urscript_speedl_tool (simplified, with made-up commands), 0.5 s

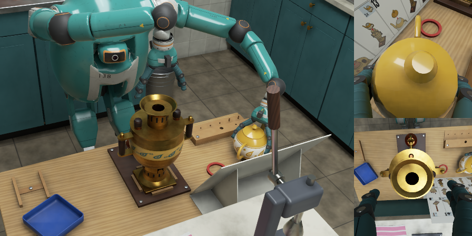R 5 764 1154, 1 100 0, 89 -1 45, 126, tips 0 -75 146, 12 74 147, -12 74 147. L 369 1111 1337, -33 81 -49, -83 0 55, 125, tips 0 77 143, 12 -65 147, -12 -66 147. Base. Camera 1163, 4 60 80, 100 -7 0

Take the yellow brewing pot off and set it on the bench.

right: speedl(in_tool([0.009, -0.004, 0.067, 0.00, 0.00, 0.00]), a=5)
right: rq_move(0)
right: set_thumb([0.000, 0.000, 0.000])
right: set_index([0.000, 0.000, 0.000])
right: set_middle([0.000, 0.000, 0.000])
left: speedl(in_tool([0.000, 0.000, 0.000, 0.00, 0.00, 0.00]), a=5)
left: rq_move(13)
left: set_thumb([0.000, 0.045, -0.014])
left: set_index([0.000, -0.059, -0.005])
left: set_middle([0.000, -0.059, -0.007])
set_base([0.000, 0.000, 0.000])
